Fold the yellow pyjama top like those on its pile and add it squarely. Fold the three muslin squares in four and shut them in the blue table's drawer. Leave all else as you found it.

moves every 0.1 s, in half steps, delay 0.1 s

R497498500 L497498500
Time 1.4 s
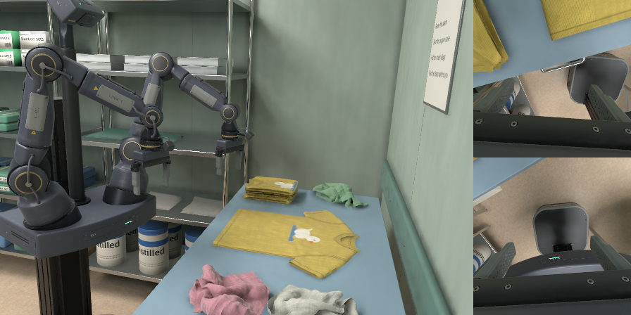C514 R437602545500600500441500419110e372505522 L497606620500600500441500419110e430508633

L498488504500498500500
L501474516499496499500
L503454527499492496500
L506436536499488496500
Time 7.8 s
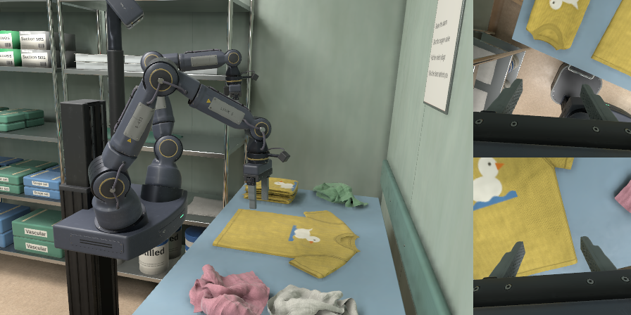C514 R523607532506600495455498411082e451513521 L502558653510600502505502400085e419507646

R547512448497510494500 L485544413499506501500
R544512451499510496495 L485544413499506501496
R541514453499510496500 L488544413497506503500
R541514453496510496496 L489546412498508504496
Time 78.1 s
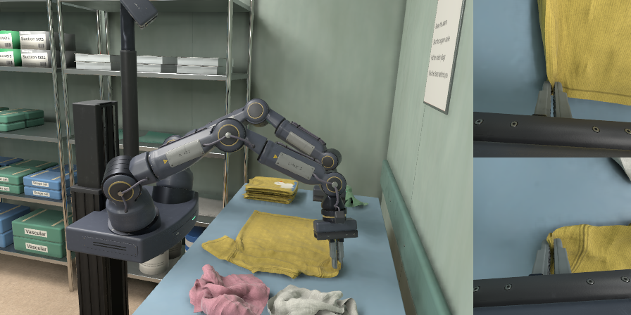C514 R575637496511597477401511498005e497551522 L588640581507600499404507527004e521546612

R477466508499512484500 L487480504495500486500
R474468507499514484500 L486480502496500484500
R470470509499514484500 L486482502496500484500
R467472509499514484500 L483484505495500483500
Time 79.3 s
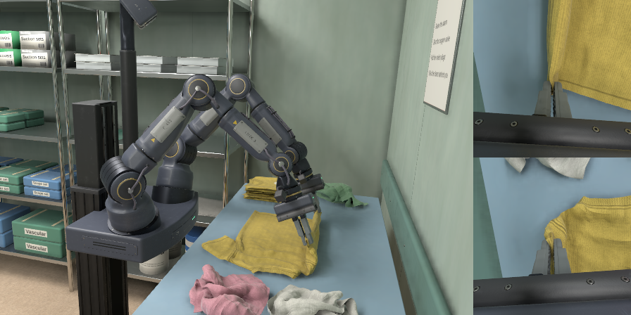C514 R554624502538587468415547525005e474523541 L578632584543590488413544524004e504524617

R461514511501512483500 L480504505496500484500
R461518511501512483500 L480504505495500483500
R464518509501510483500 L481506504495500483500
R466518507501510483500 L481506504495500483500
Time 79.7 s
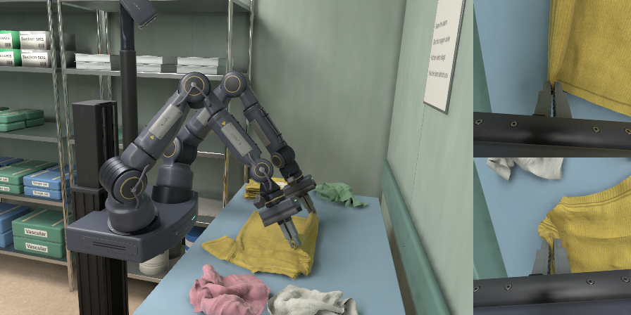C514 R546628505546581465425557532005e470523550 L574634585553583485420555522004e499521608

R469520507502510482500 L481508504496500484500
R470522509502510482500 L484508504496500484500
R473526509501510483500 L486510502496500484500
R474530507501510483500 L487512504495500486500
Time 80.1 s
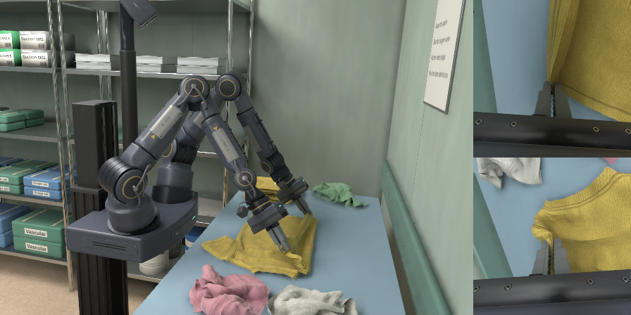C514 R540632506553576463434565538004e469526556 L571635586561577483426564521004e496521597

R477528505502508485500 L488512505496500487500
R483522505503506489500 L490510504499500490500
R489512502502502493500 L493506501499500493500
R494504500
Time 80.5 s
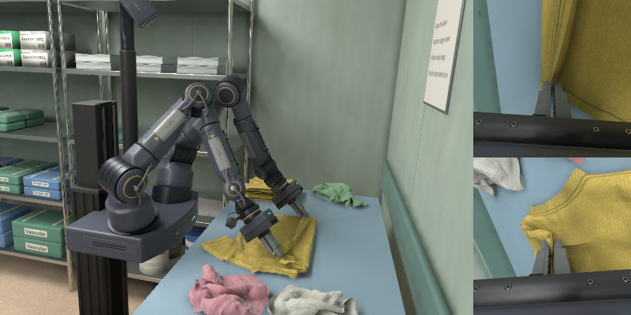C514 R536638507558571461443570542004e470532563 L569638586567571481431570520004e496525587

hold
hold
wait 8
R497498500500502500519 L499498499500500500517
hold
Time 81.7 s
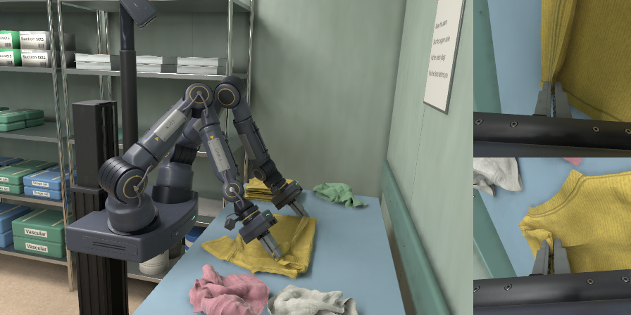C514 R536638507559571461443571542004e471532564 L569638586568571481432570519004e496526586

hold
R499500499
hold
hold
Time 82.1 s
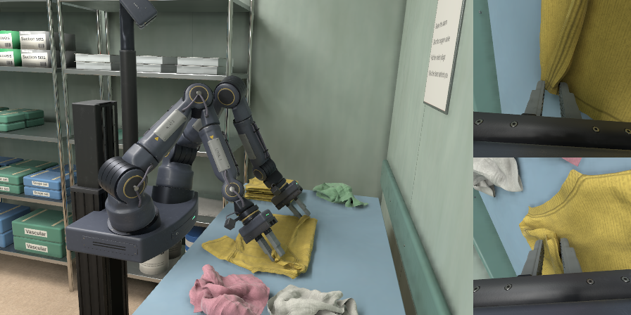C514 R536638507558571460443571542023e471532564 L569638586568571481432570519021e496526586

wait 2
R496496501 L496496501
R491488505501498501500 L490488504
R481476509503498503504 L483480505501500501503
R468464516504500504500 L470470506501500504500
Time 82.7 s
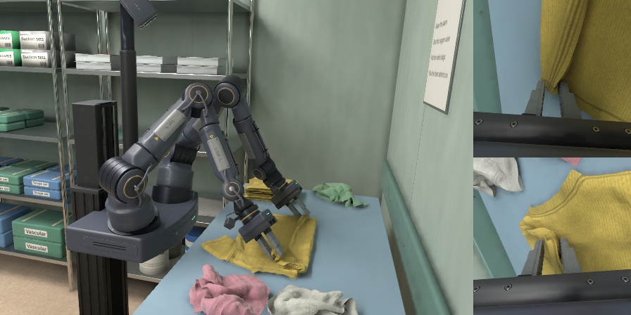C514 R536637508558571461443570542023e470531563 L568637587568571481432570519021e495525587

R458456522505500506500 L460464510501498507504
R451460526508502512500 L456466514504498513500
R445466526513504518500 L451472515506500519500
R438472527518506519500 L447474516508500523500
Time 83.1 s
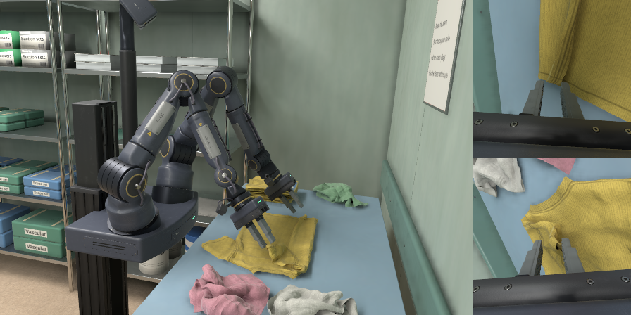C514 R527629512554576464439565545027e458522562 L561631589564575483427566520025e487517594

R434474529519506521500 L443476515507500526500
R432476527518508519500 L444476516507500526503
R434478529518508519503e441468462 L446478518507500526500
R434484529518506519500e448472458 L446484518507500526500
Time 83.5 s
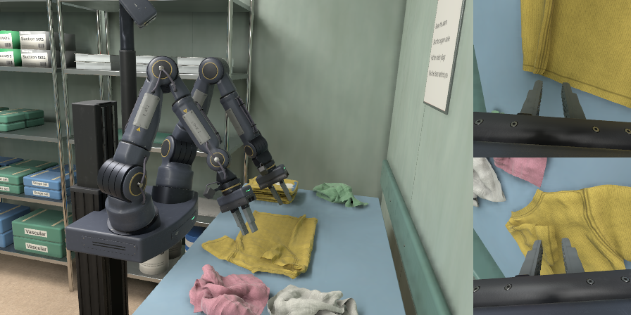C514 R513623518541587473433549556027e443512555 L549625592549586487417550523028e480509613

R435488524519506521500 L446488515507500526500
R440496523518506522500 L449494512507500526500
R445504521516506520500 L454502512507500526500
R448518521516506520500 L457514512507500526500
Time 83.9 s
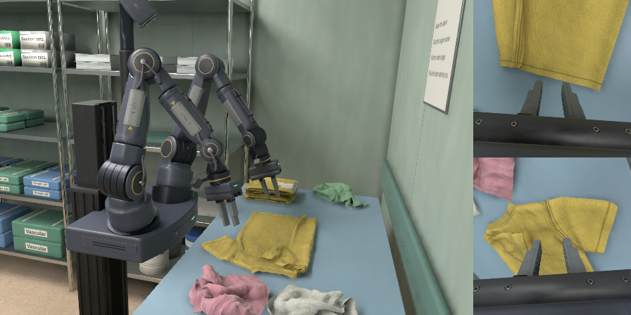C514 R498621524523596485429528565030e433506544 L537623596529595492408530525028e476508627

R451530521515506519500 L459526511507500526500
R453542519513506520500 L460536510507500526500
R455550517513506520500 L463542510507500526500
R466546513512506516500 L471538507506500521500
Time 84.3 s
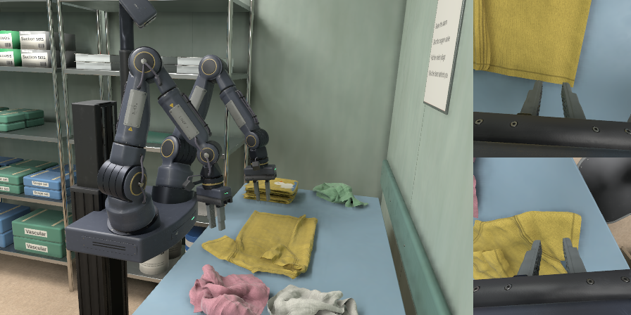C514 R489627528510599493429512570030e437506541 L529628598512599497404513526028e480509626

R474536507509504513500 L480528505504500516500
R484518504 L489514502
L496504501501500501500
hold
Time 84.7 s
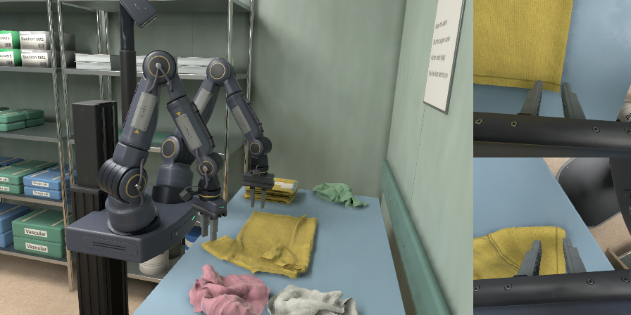C514 R484635530500600500431500572030e446508539 L525635599500600500404500527028e486512624

L499498499
R500500500
hold
R497506500 L500504500
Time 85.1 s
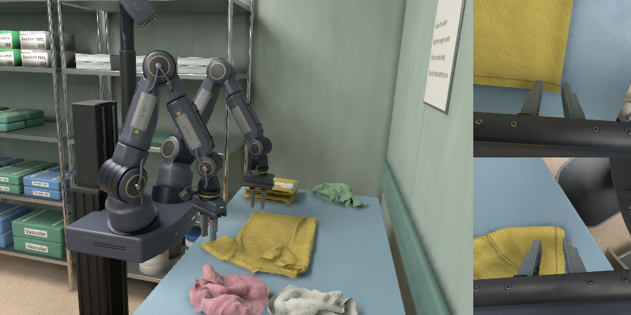C514 R484635530500600500431500572030e446508539 L525635599500600500404500527028e487512623

R497516500 L503516503
R499526501 L504526504
R500528503 L504528504
R499520501501502499500 L503520500499502499500
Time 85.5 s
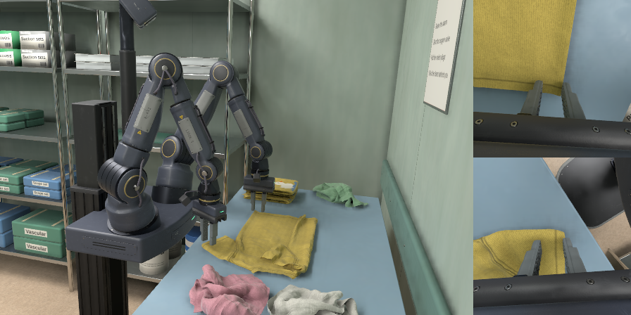C514 R484639530500600500431500572030e450509539 L526639600500600500404500527028e489514622

R497510500 L500508500
hold
R497498500500498500497
R499498501500500500496
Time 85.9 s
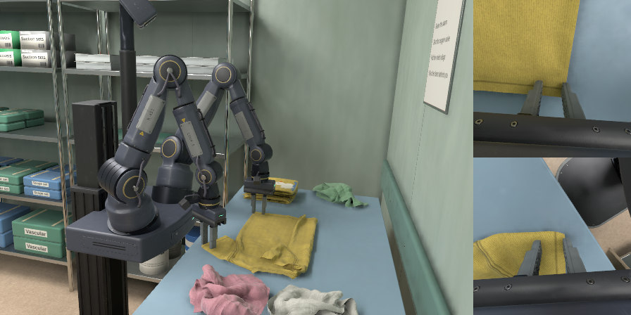C514 R484641530500600500432500573030e454511539 L526641600500600500404500527028e492515621

R500498500500500500509
hold
hold
R497500500
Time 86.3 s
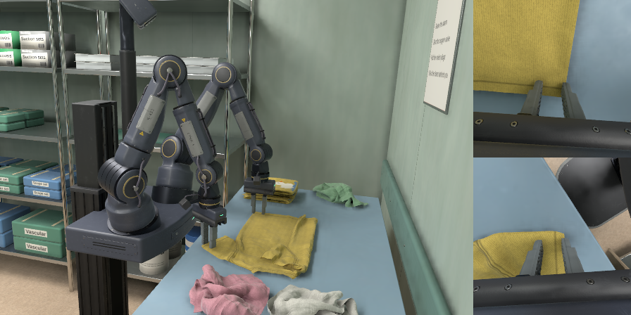C514 R484641530500600500431500573027e453511539 L526641600500600500404500527028e492515621

hold
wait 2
L497500500
R497502500 L497502500
R499504499 L497504500
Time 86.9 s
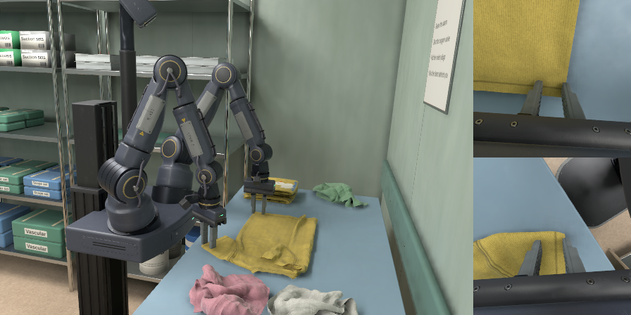C514 R484641530500600500431500573029e454511539 L526641600500600500404500527028e492515621

R499504499 L500504500
R500504500 L500504500
R499504501 L499504499
hold
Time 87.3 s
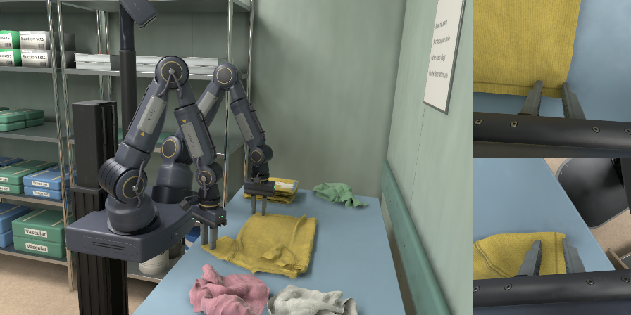C514 R484642530500600500431500573029e455511539 L526642600500600500404500527028e493515621

hold
R499502499500500500494 L497502500500500500494
R500502497 L500502500
R502504496500500500490 L501502499500500500490
R503504494500500500490 L504502499
R503502494500500500490 L506502497500500500490
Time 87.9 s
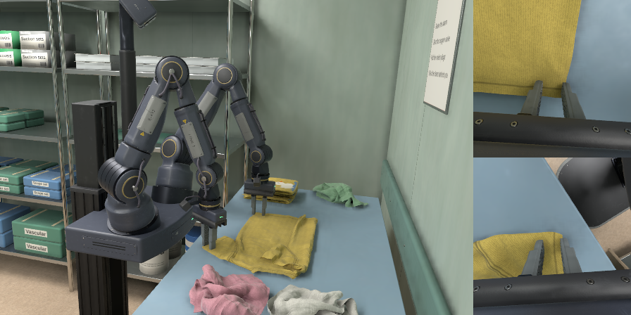C514 R484642530500600500431500573020e455511538 L526642600501600500404501527023e493516621

R503502494 L506502497
R503504494500500500490 L503504497500500500495
R502504493 L503504497
R502502493500500500495 L503502497500500500495
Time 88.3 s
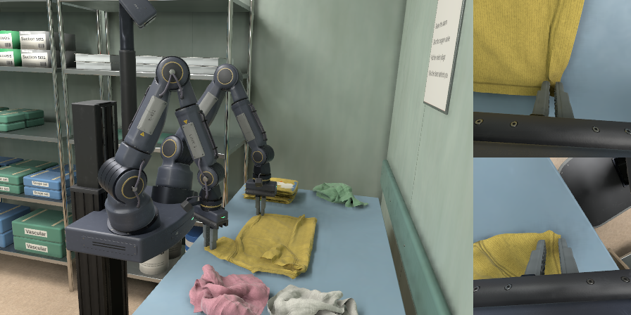C514 R485642529500600501431500573010e456511538 L528642599501600500404501527006e494516620

R502502493500500500495
R500504497 L500504500
hold
L500502500
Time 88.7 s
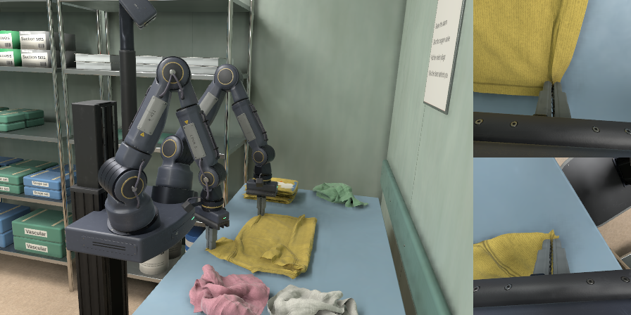C514 R486642528500600501431499573002e457512537 L529642599501600500404501528002e494516620

R499502499
hold
hold
R497504500 L499504501
hold
hold
hold
R499502499
hold
hold
R497504500
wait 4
R497502500
hold
hold
R499504499
hold
hold
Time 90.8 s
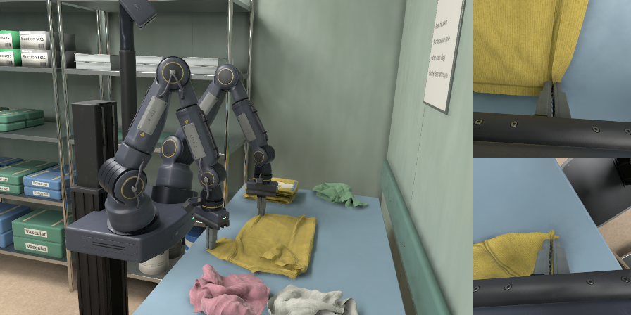C514 R486642528500600501431499573002e457512537 L529642599501600500404501528002e494516620

hold
hold
hold
R497502500
hold
R499504499
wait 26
R501492499500498500500 L500500500501498504500
R506480497500494503500 L501496499501498507500
R510466496501488504500 L503490500502500509500
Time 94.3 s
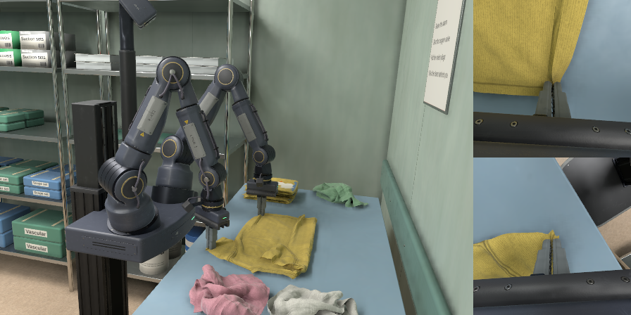C514 R486642528499600501431499572002e456511537 L529642599500600500404500527002e494516620

R512458495501486507500 L503484500504500510500
R517454495501486507500 L503482497504500510500
R521458494501486507500 L506484497502500511500
R524462491502484509500 L506486497504498513500
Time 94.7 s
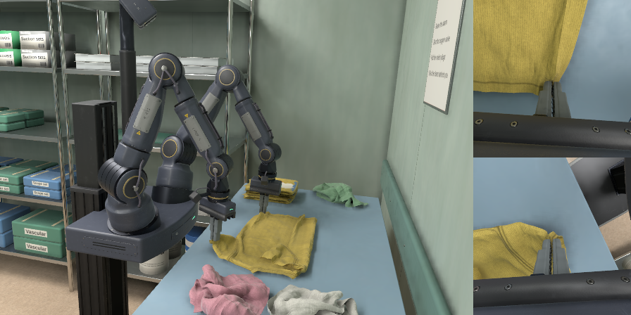C514 R489633527495600501425495565002e451509536 L530639599492600502404492527002e495517621

R526466490502482509500 L506488497504498513500
R530466488502482509500 L507488496504500510500
R532466490502482509500 L509488498504502510500
R534470490502482509500 L509490498502500511500
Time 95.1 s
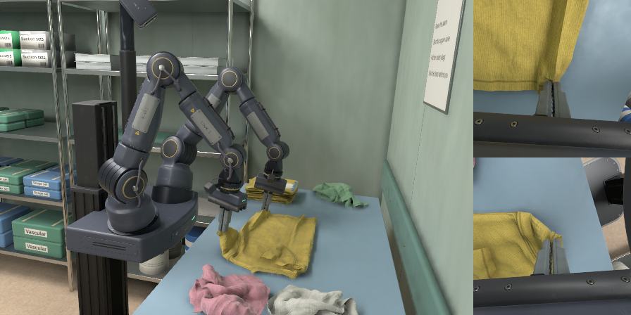C514 R496625525488599502417489555002e451509534 L532637598483598505405483526002e497519620

R540470487502480509500 L509490498502500511500
R543474488502482509500 L510492496504500510500
R540478487501482507500 L510494496504500510500
R540482487501482507500 L509494498504500510500
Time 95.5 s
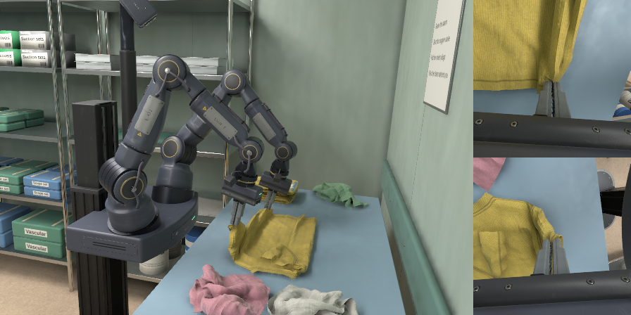C514 R505619523481598502411482543002e456511532 L534635598475597507407474526002e501521619

R540488487502482509500 L507496496502500511500
R539494489504482510500 L509498495502500511500
R539500489504482510500 L510498496504500510500
R540504487504480510500 L510498496504500510500
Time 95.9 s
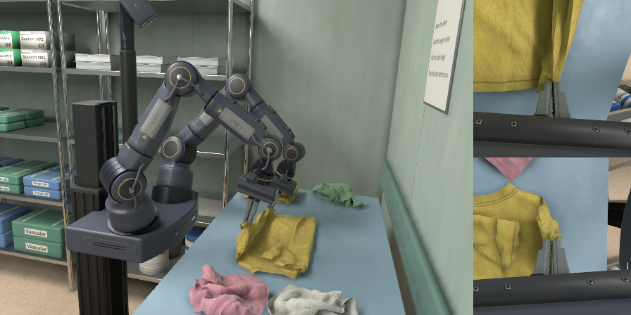C514 R514616520474597500408476530002e465515532 L537634597467594509409466525002e505525617

R539510486505482509500 L509500498504500513500
R539514486507482510500 L509502498504500513500
R540516487507480510500 L510502496504500513500
R539516489505480509500 L510502496504500513500
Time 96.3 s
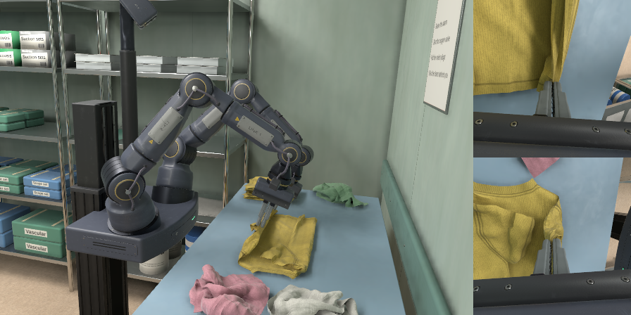C514 R523618518467594500407467515002e476523530 L539634596459590511413457524002e509530614

R537518487504482510500 L510502496504500513500
R536520489505482512500 L510504496502500511500
R534522490507482510500 L510504496504500513500
R533524489507484510500 L510504496505500514500
